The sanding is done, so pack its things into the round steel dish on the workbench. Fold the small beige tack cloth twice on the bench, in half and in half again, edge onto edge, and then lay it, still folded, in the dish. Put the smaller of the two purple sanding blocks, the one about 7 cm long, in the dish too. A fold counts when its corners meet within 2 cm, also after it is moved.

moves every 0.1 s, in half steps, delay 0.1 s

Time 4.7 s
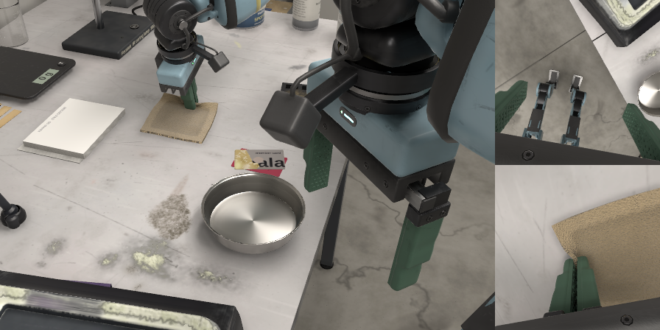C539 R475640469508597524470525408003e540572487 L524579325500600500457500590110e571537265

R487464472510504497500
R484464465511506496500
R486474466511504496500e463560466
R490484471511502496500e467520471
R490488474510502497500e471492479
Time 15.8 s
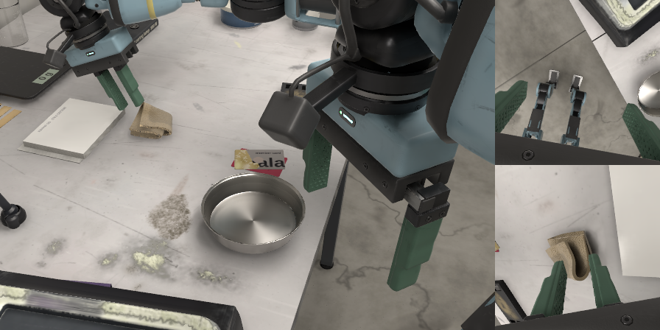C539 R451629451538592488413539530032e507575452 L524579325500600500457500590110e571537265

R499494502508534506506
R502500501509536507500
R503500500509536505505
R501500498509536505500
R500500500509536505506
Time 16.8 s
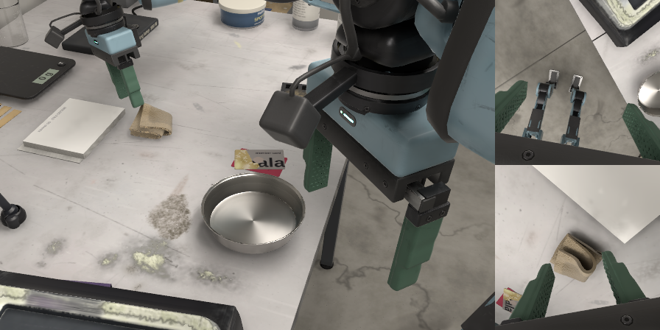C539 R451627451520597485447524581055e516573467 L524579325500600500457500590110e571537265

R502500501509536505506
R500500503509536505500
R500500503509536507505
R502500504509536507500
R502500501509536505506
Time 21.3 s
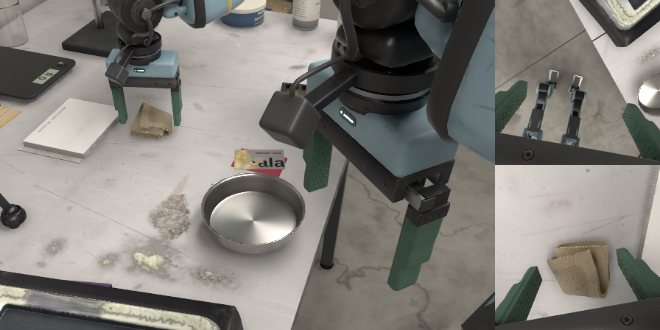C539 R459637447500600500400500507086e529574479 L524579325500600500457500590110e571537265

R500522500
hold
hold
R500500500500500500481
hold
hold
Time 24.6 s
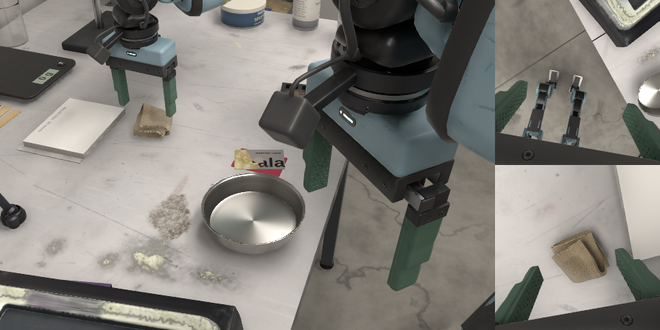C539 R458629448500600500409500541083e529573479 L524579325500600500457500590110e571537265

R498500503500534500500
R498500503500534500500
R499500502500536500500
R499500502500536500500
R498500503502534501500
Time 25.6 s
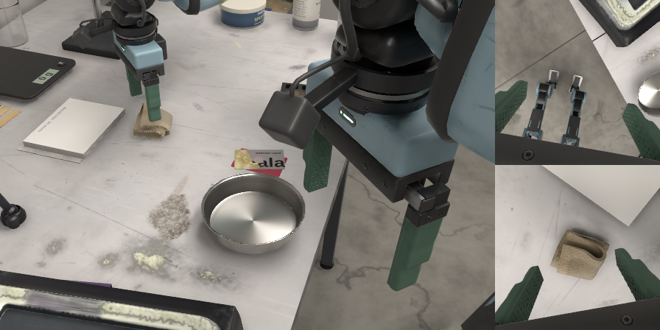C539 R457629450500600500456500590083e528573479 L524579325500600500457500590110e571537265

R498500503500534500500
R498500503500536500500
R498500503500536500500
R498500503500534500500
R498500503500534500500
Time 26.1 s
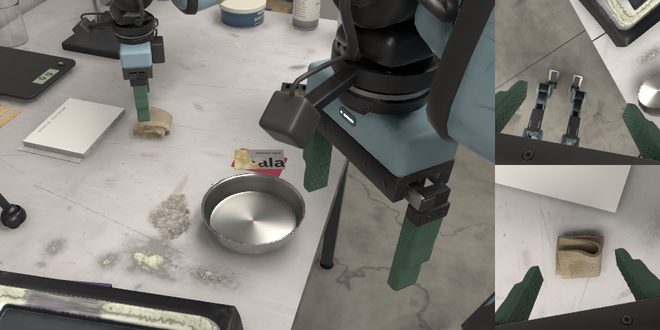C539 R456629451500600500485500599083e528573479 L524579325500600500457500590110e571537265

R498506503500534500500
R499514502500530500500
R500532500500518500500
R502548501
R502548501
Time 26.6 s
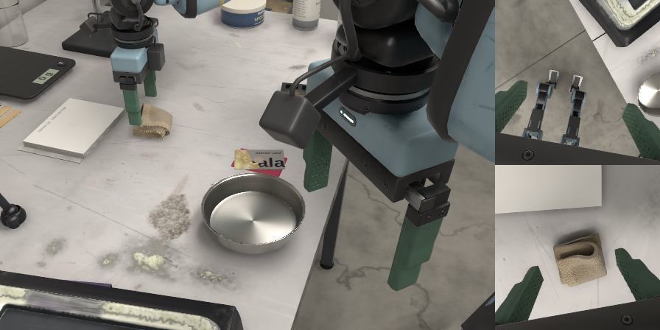C539 R456632451500600500516500599083e528574478 L524579325500600500457500590110e571537265

R502540501500500500500
R500524500
hold
hold
hold
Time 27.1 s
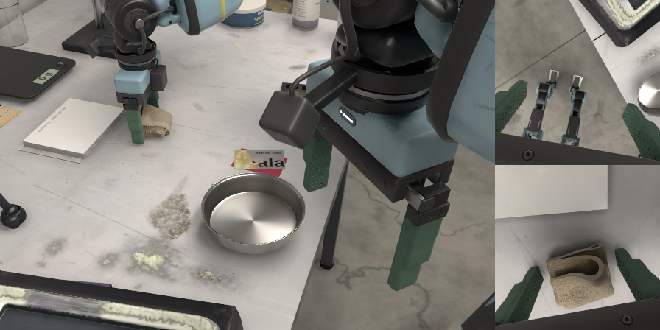C539 R456641451500600500516500599083e527576478 L524579325500600500457500590110e571537265

R500498500500500500478
R499500502500500500460
R497500500500500500465
R497500500500500500490
R497500500500500500490
R497500500500500500490
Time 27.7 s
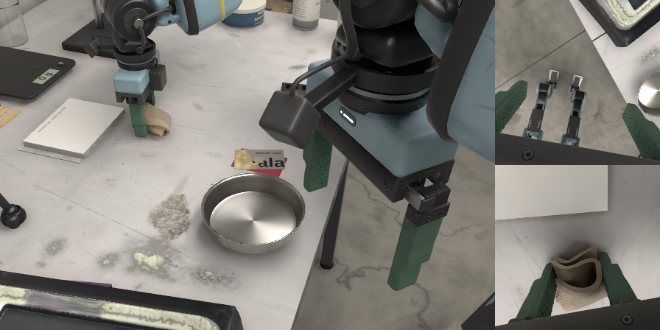C539 R456641451500600500516500599052e527576478 L524579325500600500457500590110e571537265

R497500500500500500490
R497496500500500500490
R500482497502500501490
R506462492502502501494
R514440483500504500500
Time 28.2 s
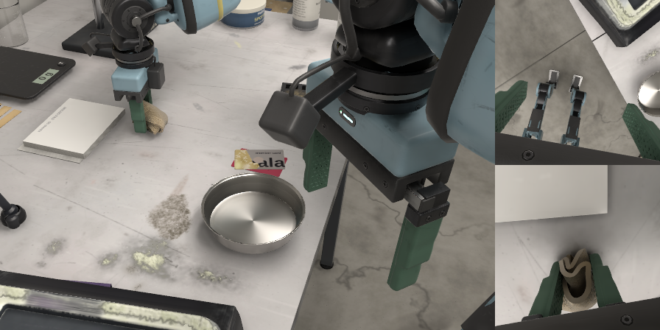C539 R455639451500600500516500599029e527575478 L524579325500600500457500590110e571537265

R522426472500506500500
R538438451500508500500e510484510
R552460431498510499500
R560480420498510499500
R566494417500510500500
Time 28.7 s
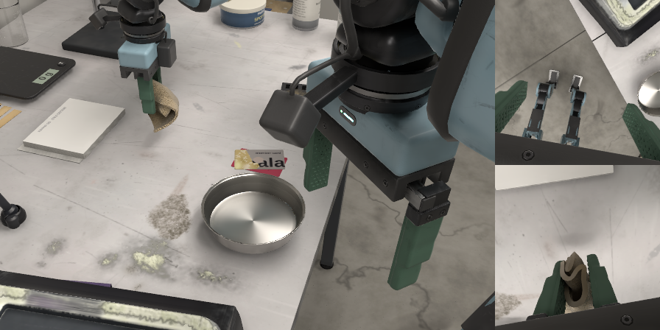C539 R463624440499600500523500597023e530572480 L524579325500600500457500590110e571536265

R566500417500512500500
R567502415498512499500
R567502415498512499500
R567500415498512499500e475490480
R565500414498510499500e470486474
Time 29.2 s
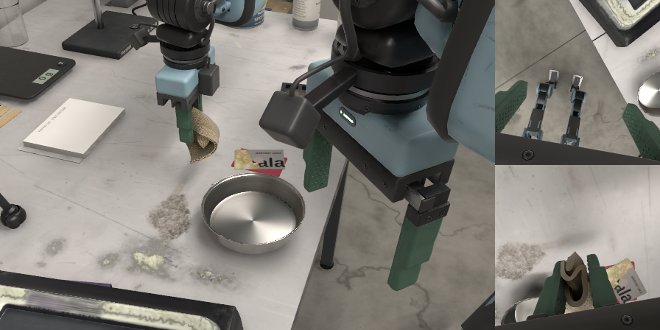C539 R482623417499600500533500594023e528572479 L524579325500600500457500590110e571536265

R565498414498510499500
R563500420500512500500
R558500426500512500500
R547500440498508499500
R531502461498506499500
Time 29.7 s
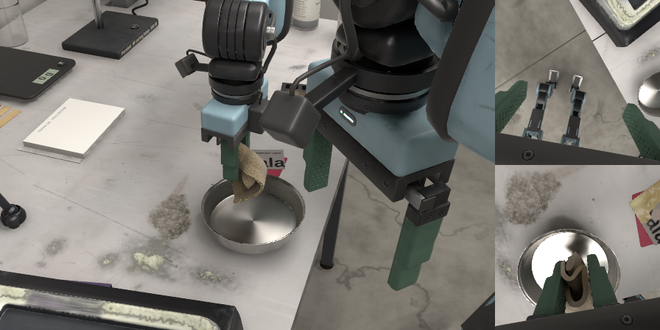C539 R499623395499600500543500590023e518570469 L524579325500600500457500590110e571537265

R516502480
hold
hold
hold
hold
hold
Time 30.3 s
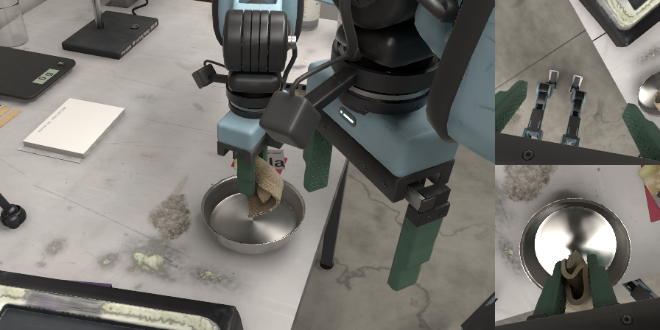C539 R503623389499600500545500589023e515569465 L524579325500600500457500590110e571537265

R502516504
R504534508e505504507
R504542508
R502540507500500500507
R502530501
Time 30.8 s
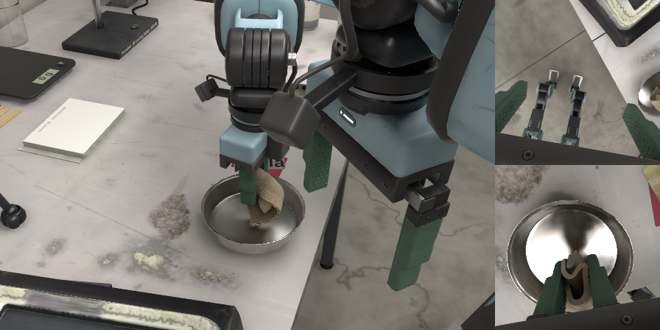C539 R504630391500600500545500589023e516571466 L524579325500600500457500590110e571537265

R498520496500500500520
R495514493
R497512495500500500516
R500510497
R500508500500500500514
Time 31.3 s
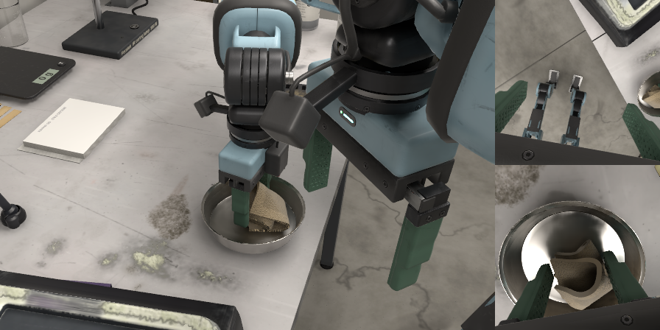C539 R503635390500600500545500589060e515573465 L524579325500600500457500590110e571537265

hold
R500500500
hold
R500498500500500500504
hold
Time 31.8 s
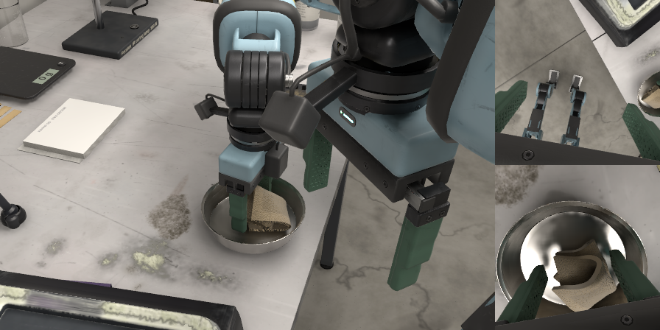C539 R503636390500600500545500589076e515573465 L524579325500600500457500590110e571537265

R500498500
R500488500
R500478500
R500466500
R500458500500500500503
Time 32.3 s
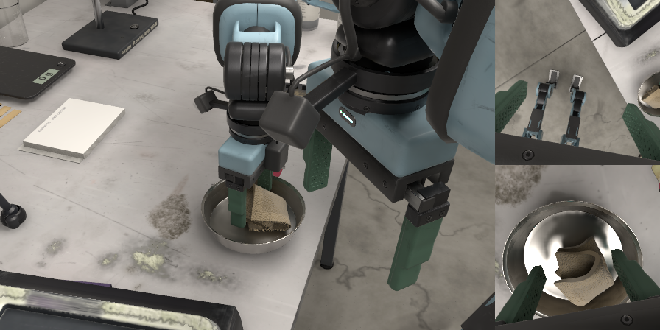C539 R503632390500600500545500589076e515572466 L524579325500600500457500590110e571537265

R500462500
R500474500
R500486500
hold
hold
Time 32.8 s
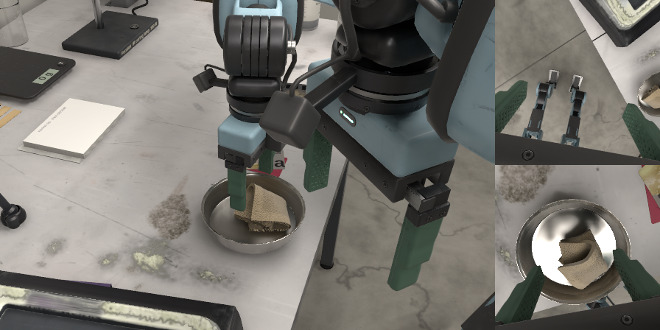C539 R503625390500600500545500589079e516570466 L524579325500600500457500590110e571537265

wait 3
R501500498500486500500
R501502498500472500500
R501502498500466500500
R503500500500466500503e500494497
R503500500500466500500
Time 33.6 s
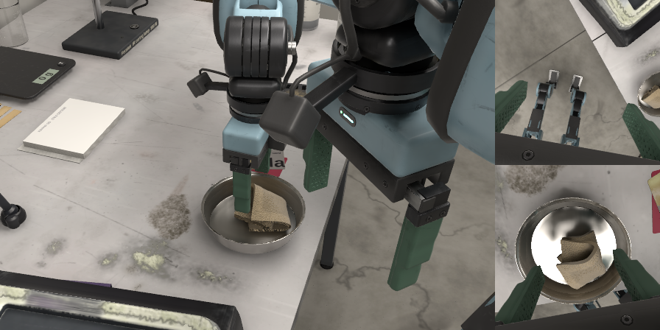C539 R504625390500600500529500596079e516570466 L524579325500600500457500590110e571537265

R502500497500464500500
R504502498500464500500
R503500500500466500500
R501500498500466500500
R501500498500464500503
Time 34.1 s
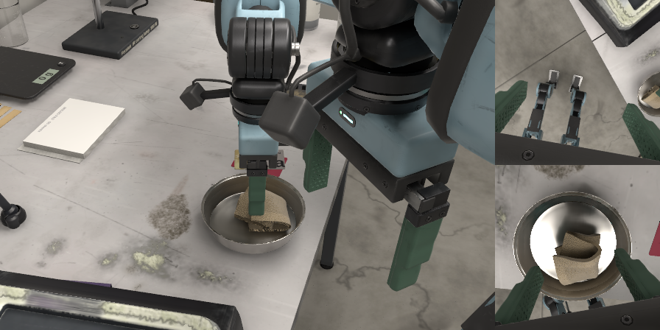C539 R505625389500600500496500600082e515570465 L524579325500600500457500590110e571537265

R501502498500466500500
R503502500501466498500
R503500500501466498500
R501500498500464500500
R501500498500464500500e500494503
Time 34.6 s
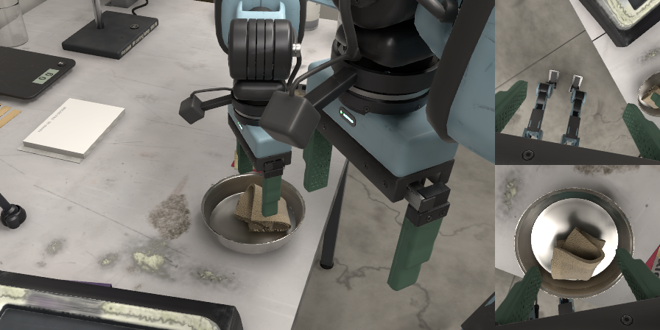C539 R505625389500600500463500593085e515570465 L524579325500600500457500590110e571537265

R504500498500466500503
R504502498500466500500
R501502498500464500500
R501500498500464500500
R503500500500466500500
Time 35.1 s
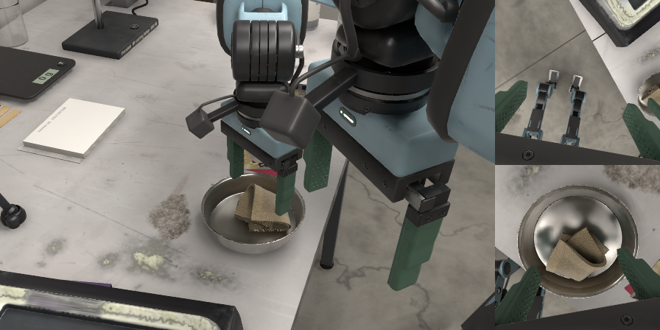C539 R506626388500600500434500575088e515570465 L524579325500600500457500590110e571537265

R503502500500466500500
R503502500500466500503
R504500498498466499500
R502500497498466499500
R501500498500464500500e498494496
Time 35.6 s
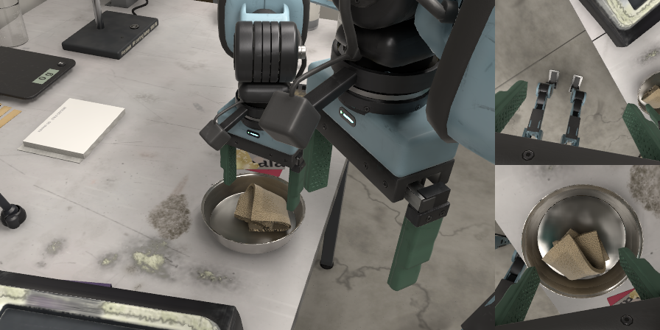C539 R507626388500600500413500549091e515571465 L524579325500600500457500590110e571537265

R501500498500466500500
R503500500500468500500
R503500500500470500500
R503502500500482500500
R500500500500494500500
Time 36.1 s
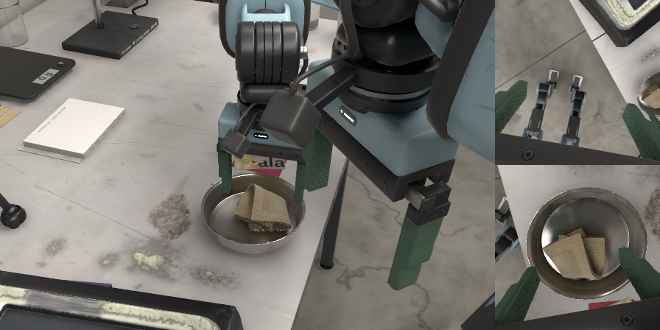C539 R507626388500600500402500519091e515570464 L524579325500600500457500590110e571537265

hold
hold
R498516499
R498532499
R496536499
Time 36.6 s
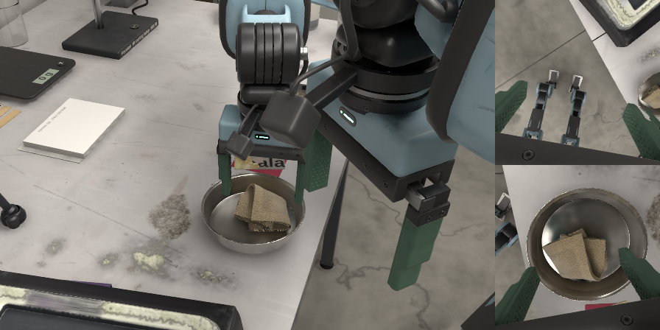C539 R507627388500600500401500517091e515571464 L524579325500600500457500590110e571537265

R494532501
R492528501
R492524501500500500491
R492516501
R494508501500500500486
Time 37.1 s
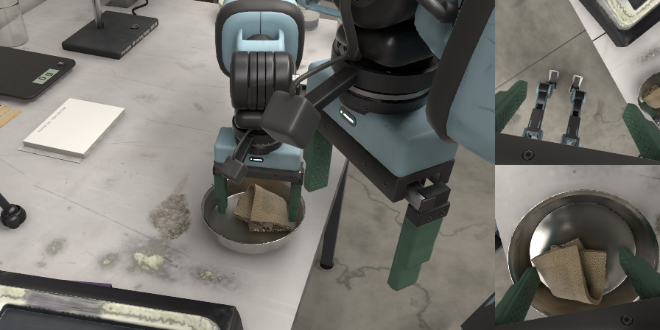C539 R505636388500600500401500517084e514574464 L524579325500600500457500590110e571537265

R497504500
R497502500
hold
hold
R500502500500500500490
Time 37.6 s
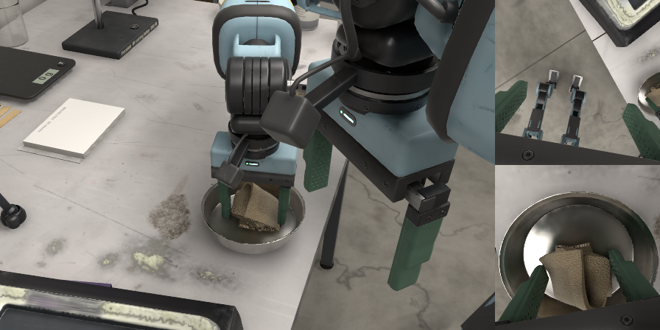C539 R504637388500600500401500517070e514574464 L524579325500600500457500590110e571537265

hold
R500500500
hold
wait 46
R500500500500500500493
hold
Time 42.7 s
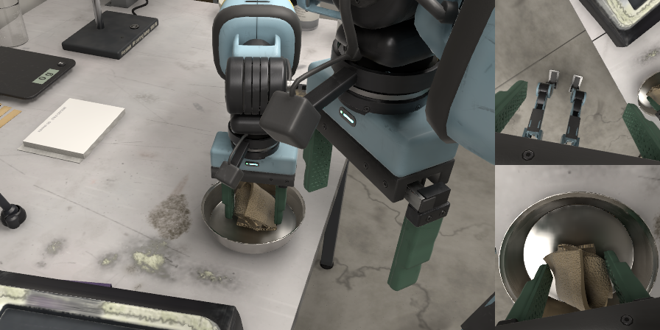C539 R504637388500600500401500517060e514574464 L524579325500600500457500590110e571537265

hold
hold
hold
hold
R499500502500500500512
hold
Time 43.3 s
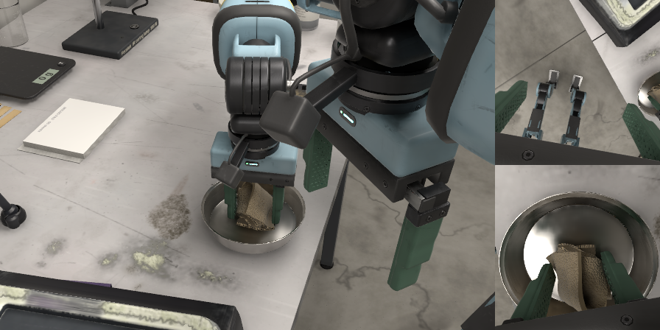C539 R504637388500600500401500517053e514574464 L524579325500600500457500590110e571537265

R500500500
hold
hold
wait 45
R500500500500500500517
hold
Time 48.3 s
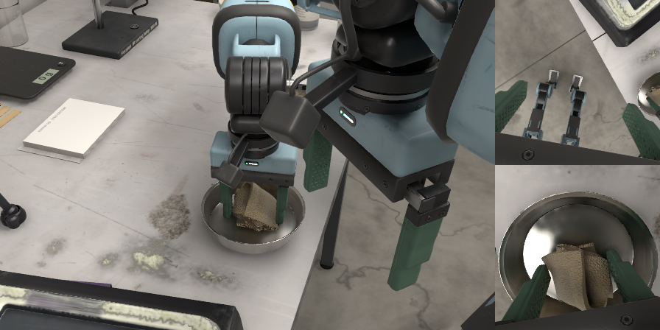C539 R504637388500600500401500517065e514574464 L524579325500600500457500590110e571537265

hold
hold
hold
hold
hold
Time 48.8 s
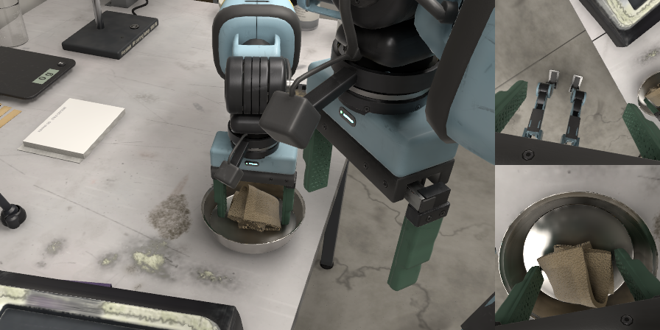C539 R504637388500600500401500517082e514574464 L524579325500600500457500590110e571537265

R498498496500512500503
R499498492500524500505e495492493
R499498489500528500500
R496498489502528501500
R495500491500528500500
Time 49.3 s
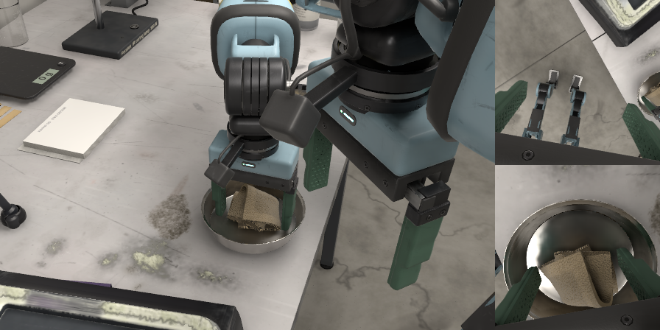C539 R504637386500600500406500533087e513573462 L524579325500600500457500590110e571537265

R493500492500524500491
R495502496500514500500
R497504500500504500484
hold
R499502502500500500490
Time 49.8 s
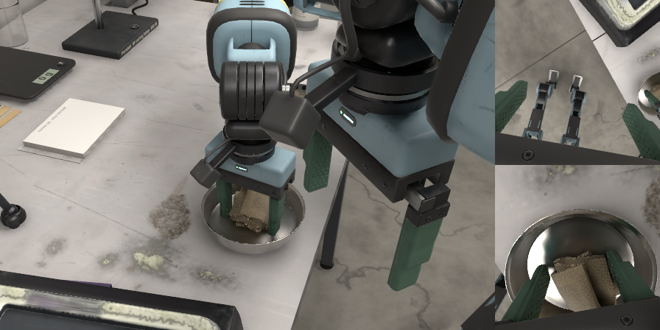C539 R503637385500600500411500546066e512574461 L524579325500600500457500590110e571537265

hold
R497500500
hold
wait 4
R499500502500500500504
R499500502500500500509
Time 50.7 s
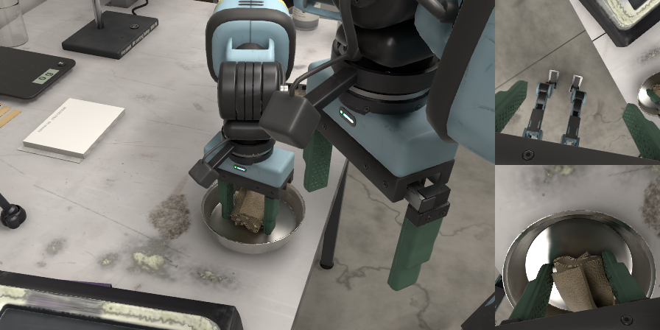C539 R502637385500600500411500546056e512574461 L524579325500600500457500590110e571537265

hold
R500500500500500500506
R501500498
R503500500500500500509
R504500498
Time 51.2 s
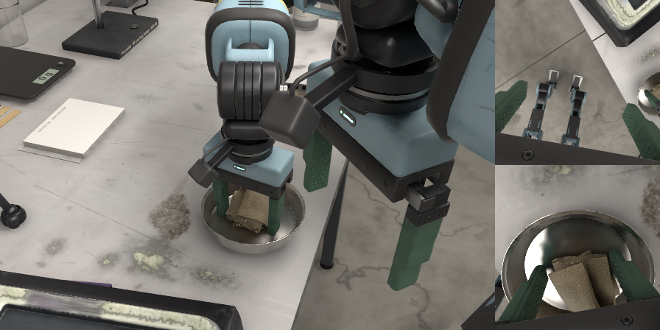C539 R502637385500600500412500547071e512574461 L524579325500600500457500590110e571537265

hold
R501498498
hold
R500500500
hold
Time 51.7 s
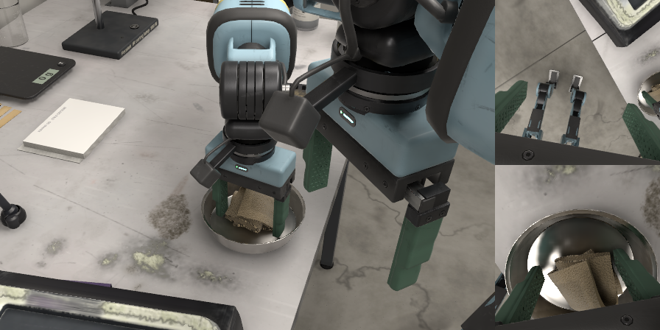C539 R503637385500600500411500546080e512574461 L524579325500600500457500590110e571537265

R500500500500500500490
R499498502
R496496502500500500482
R495498503
R493502502500500500490
R492504504500500500490
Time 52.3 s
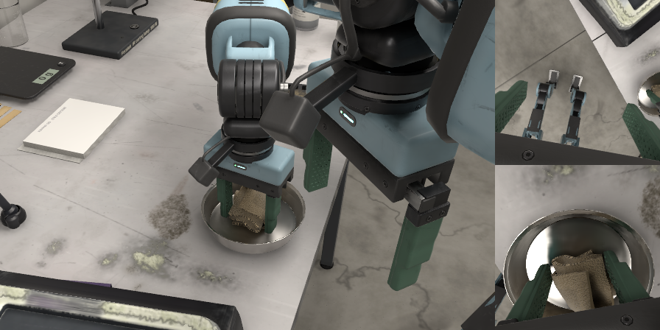C539 R502636385500600500411500547060e512574461 L524579325500600500457500590110e571537265

R493504502
R496502502
R500502500500500500508
R503500500
R507500498500500500507
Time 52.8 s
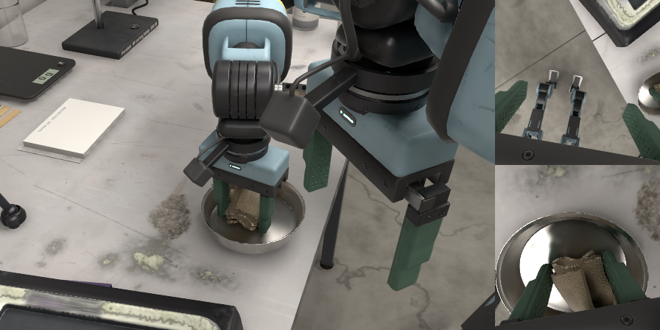C539 R500637386500600500412500547058e512574461 L524579325500600500457500590110e571537265

R508500496
R507500495500500500508
R507498495
R508500496500500500503
hold
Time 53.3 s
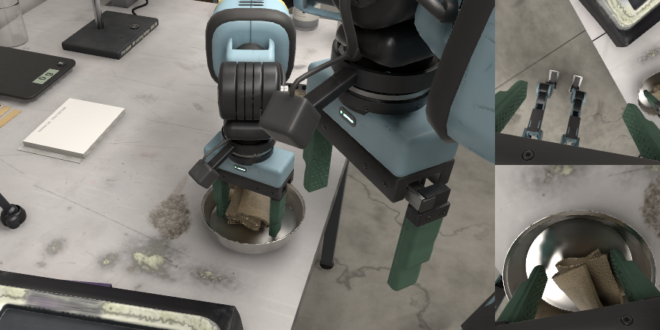C539 R502637385500600500412500547073e512574461 L524579325500600500457500590110e571537265

R503500500500500500508
R499498502
R495498503
hold
R497500500
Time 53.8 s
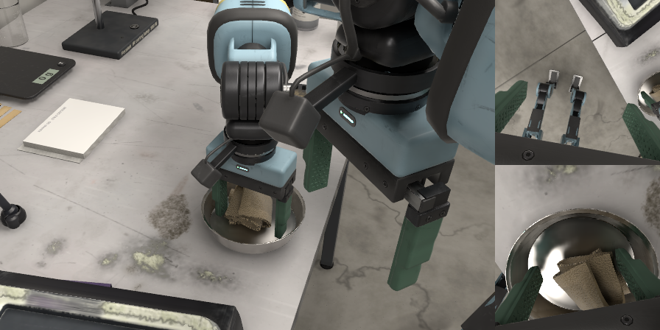C539 R503637385500600500411500547084e512574461 L524579325500600500457500590110e571537265

hold
hold
hold
R500484500
R497464498
R489442494499498502500
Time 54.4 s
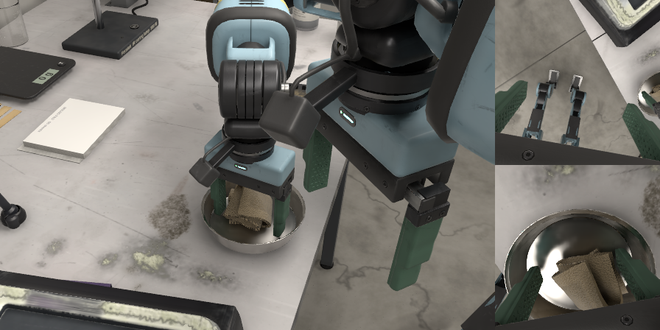C539 R502636385500600500412500547084e512574461 L524579325500600500457500590110e571537265

R477432490499496502503e496468492
R451450474496488502500
R424478461492482501500
R410496452489478501500
R408498452489478504500
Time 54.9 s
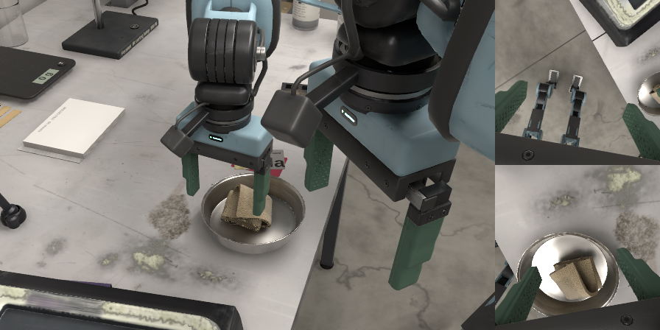C539 R492623380499600496408501539087e510569457 L524579325500600500457500590110e571537265

R409500451489478504500
R409500451489478504504e475502445
R409502451489478504500e478502444
R408504452489478504504e480502441
R413512455491480505500
